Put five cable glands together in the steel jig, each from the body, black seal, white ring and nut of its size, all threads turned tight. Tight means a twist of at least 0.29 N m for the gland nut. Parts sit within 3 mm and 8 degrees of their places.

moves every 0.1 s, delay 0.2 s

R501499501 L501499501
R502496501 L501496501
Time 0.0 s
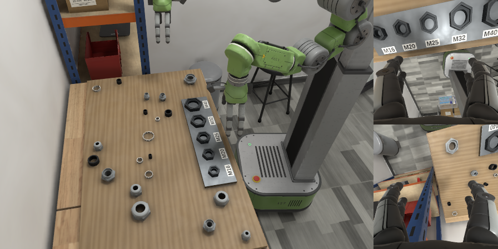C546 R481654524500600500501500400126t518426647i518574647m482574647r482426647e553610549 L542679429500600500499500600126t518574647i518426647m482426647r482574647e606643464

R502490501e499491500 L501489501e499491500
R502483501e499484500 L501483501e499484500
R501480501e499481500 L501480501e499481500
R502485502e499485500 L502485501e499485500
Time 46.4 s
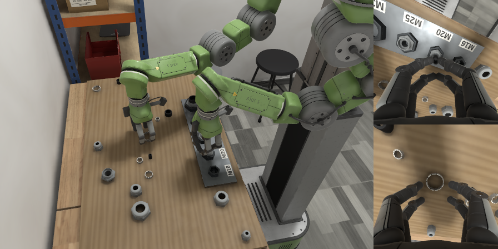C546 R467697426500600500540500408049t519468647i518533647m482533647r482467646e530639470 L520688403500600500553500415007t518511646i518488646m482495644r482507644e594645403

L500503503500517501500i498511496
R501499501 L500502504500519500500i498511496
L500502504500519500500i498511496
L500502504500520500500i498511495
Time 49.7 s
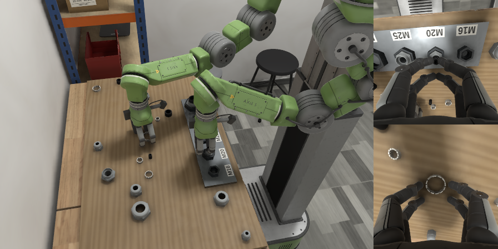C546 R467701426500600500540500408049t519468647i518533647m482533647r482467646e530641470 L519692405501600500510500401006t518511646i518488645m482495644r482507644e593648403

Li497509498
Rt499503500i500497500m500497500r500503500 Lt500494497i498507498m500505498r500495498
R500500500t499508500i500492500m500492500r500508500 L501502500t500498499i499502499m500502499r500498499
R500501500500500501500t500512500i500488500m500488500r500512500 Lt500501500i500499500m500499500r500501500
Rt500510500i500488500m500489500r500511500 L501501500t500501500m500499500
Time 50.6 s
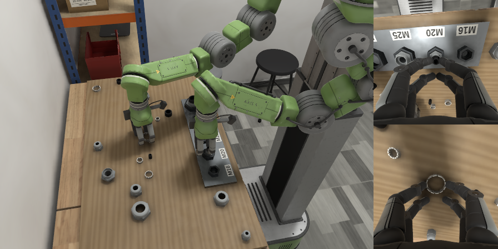C546 R467701426499600500540500408036t518475647i518527647m482521647r482479646e530641470 L519692405500600501511501401011t518513646i518486645m482493644r482509644e593648403

Rm500495499 Li500495501m500491502r500507502
R501496501 L501499500i500498501m500494502r500505502
R501492501 L501498500i500501501m500496501
R502482501 L500496500
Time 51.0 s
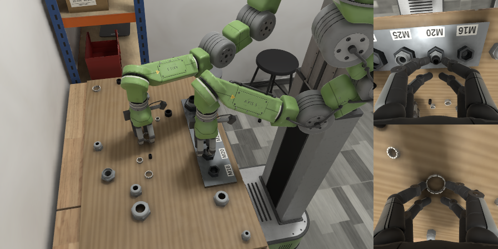C546 R467701426499600500540500408035t518475647i518526647m482516645r482483645e530641470 L519692405500600500511500401022t518518647i518480646m482485645r482515645e594648403

R504474503 L499494500r500501500
R510473509 L492495499
R518478517500501500500 L482497497t500503500i500498500m500497500r500503500
R529486527500502499500 L468499493500499501500t500508500i500492500m500492500r500509500
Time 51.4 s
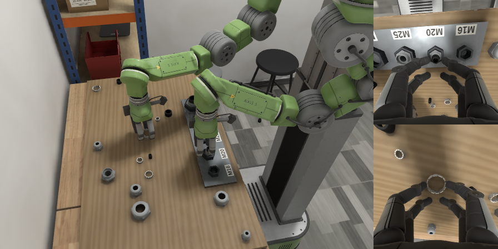C546 R467695426499600500540500408035t518476647i518527647m482515644r482485645e531639470 L518690404500600501511501401022t518519647i518481647m482482646r482518646e593647403

R537491535500502499500 L455499490499499502500t500509500i500490500m500490500r500510500
R543494541500502499500 L445499487499499503500
R545494543 L440499486499499503500i500496500m500496500
R546495543501502499500 L438498485500498503500
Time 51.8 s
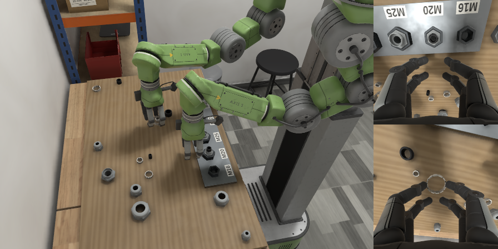C546 R478688436499600499538500407035t518476647i518527647m482515644r482485645e541641479 L506690401499600500512501401034t518525647i518475647m482475646r482525646e581647403

R546495542501502499500 L438498485500499503500
R542495538501502499500 L438498484499499504500
R535496532 L438498485499499504500
R525500523 L437498485499499504500
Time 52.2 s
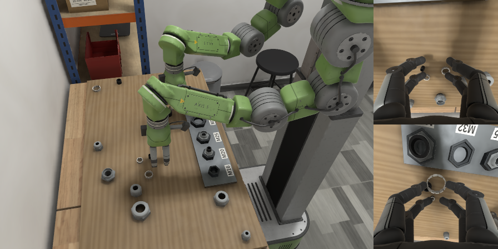C546 R496686454498600499535499406035t518476647i518527647m482515644r482485645e561644493 L481690395498600501513501401041t518528647i518472647m482472646r482529646e557644400

R516503515501501499500t500507498i500488497 L438499485499499504500
R508505507 L445499486499499504500
R503505502 L454499488499499504500
R501504500501500499500 L468501492
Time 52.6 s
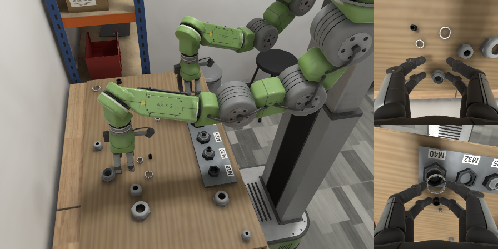C546 R506685464499600499534500406035t518476647i518527647m482515644r482485645e573644500 L455690388495600500515500401041t518528647i518472647m482472646r482529646e534635397

L481504495
L493506498
R503499501 L499505500
hold
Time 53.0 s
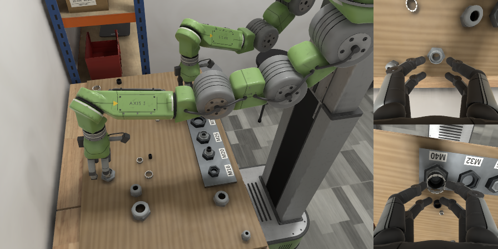C546 R507687465500600500534500406035t518476647i518527647m482515644r482485645e573644500 L440690385493600499516500401041t518528647i518472647m482472646r482529646e522625394

L501500500
R500500500
hold
hold
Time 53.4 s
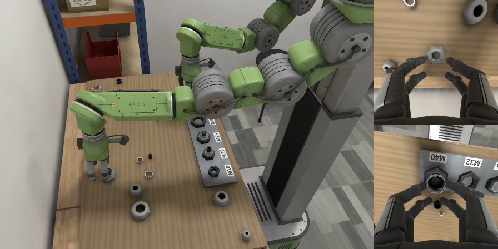C546 R507686465500600500534500406035t518476647i518527647m482515644r482485645e573644500 L439692384492600499515500401041t518528647i518472647m482472646r482529646e521626394

hold
hold
hold
hold
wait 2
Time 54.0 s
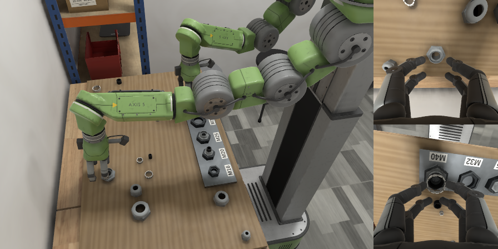C546 R507687465500600500534500406035t518476647i518527647m482515644r482485645e573644500 L439692384491600499516500401041t518528647i518472647m482472646r482529646e521626394

R501501501499500500500 L502499500
R501503501499500501500
R501505501 L502501500
R501506501 L501503500
R501508501 L501507500
R501508500i501487496 L502509500
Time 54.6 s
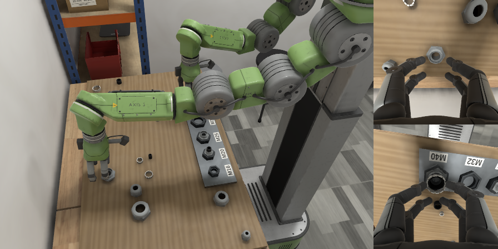C546 R507688465499600499534500406035t518476647i518527647m482515644r482485645e574645500 L439693384491600499516500401041t518528647i518472647m482472646r482529646e522626394

R501507500 L502508500
R501505500 L501505500
R501503501
R501502501
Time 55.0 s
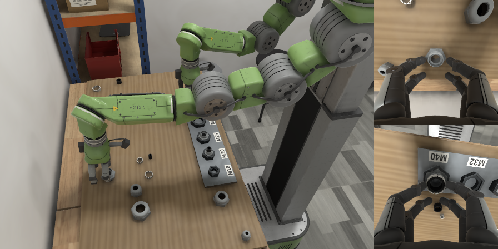C546 R507691465499600499534500406035t518475647i518526647m482515644r482485645e574647500 L439696384491600499516500401041t518528647i518472647m482472646r482529646e521627394

Ri501488497
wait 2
Rt500504499i501494499 L500500501t500494500i500506500m500505500r500495500
R501501501t500499500i500499500 Lt500488500i500511500m500511500r500489500
R501500501i500501500m500501500r500499500 L501500501t500487500i500512500m500512500r500488500
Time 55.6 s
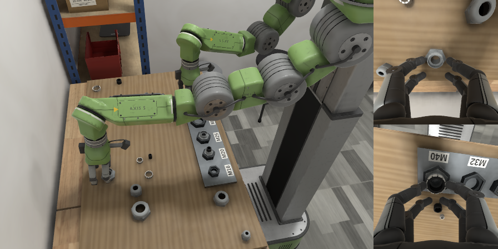C546 R507691465499600499534500406035t518475647i518527646m482515644r482485645e574647500 L439697384491600499516500401041t518528647i518472647m482472646r482529646e521627394

Rt500498500i500501500m500502500r500498500 Lt500499499i500502499m500507500r500493500
R501499500t500498500i500502500m500503500r500497500 Lt500497498i500508497m500501499r500499499
R501498500t500497500i500502500m500504500r500496500 Lt500493496i500513494m500504497r500496497
R501494500t500493500i500508500m500513501r500487501 Lt500490496i500516494m500507496r500493496
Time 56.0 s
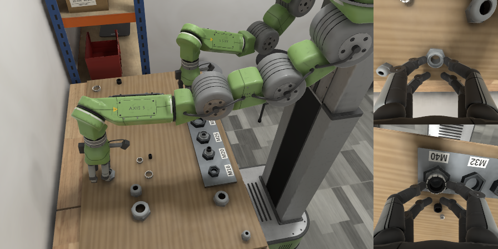C546 R507691465499600499534500406039t518474647i518529647m482516644r482484645e574647500 L439697384491600499516500401030t518521648i518475648m482482647r482518646e521627394

R500491501t500495500i500506500m500514502r500486502 Lt500490497
R495491503i500503500 L501496500i500516495
R488493507499501500500t500504500i500496500m500498502r500502501 L501491500i500515495r500499500
R476495513499503500500t500506500i500490500m500496501r500505500e484495493 L502481501
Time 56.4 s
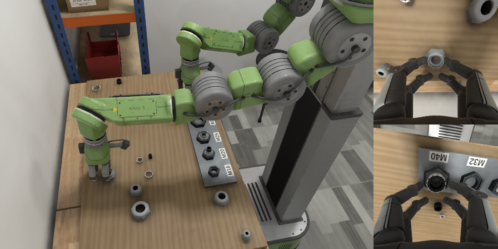C546 R507689465499600499534500406050t518468647i518534647m482526645r482474646e574646500 L439697384491600499516500401030t518522646i518476647m482488643r482513643e521627394

R464498519500504500500i500489500e474494491 L505474503e504500501
R452499525501504501500t500506500i500495500m500496500r500504500e463495491 L511474508500501500500
R446500528501505501500t500502500r500502500 L520482515500503500500
R443498530500506501500t500506498i500494498m500492498r500507498 L530488525500505500500
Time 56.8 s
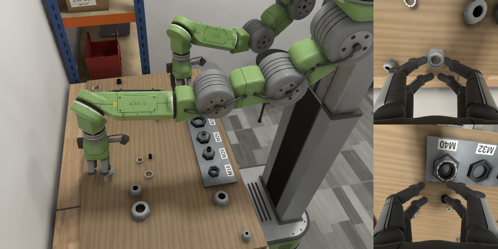C546 R497687470499600499531499405038t518473647i518527647m482526647r482474646e567644498 L440690385491600499516500401030t518522646i518476647m482489642r482512643e522626395

R443499531500506500500t500502500i500498500m500499500r500501500 L541497533500507499500
R442498531501506501500t500501500 L548499538500508499500
R443498530501506501500 L550499540500508499500
R443499530501506501500 L551500541500509499500
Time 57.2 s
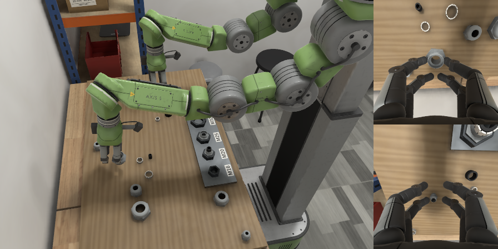C546 R473688481500600499523499403028t518478646i518522646m482521646r482479646e548642495 L451685394490600499509500400030t518522646i518476647m482489642r482512643e533634399

R443499530500506502500 L550501541501509499500
R444500529500505502500 L551501541501509498500
R447501526501505501500 L551501541500509498500
R457506521501504501500 L551501541500509498500e538509508
